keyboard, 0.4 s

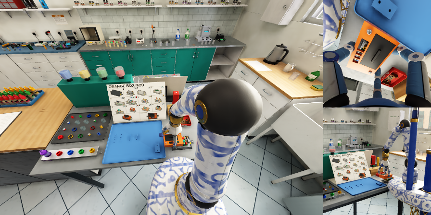R 69 634 336, -2 100 0, -11 0 99, 81, tips 0 -60 146, 35 23 146, -37 23 146. Base. Camera 718, 0 73 68, 100 0 0

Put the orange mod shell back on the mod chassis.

> d56 f8 w11 x15
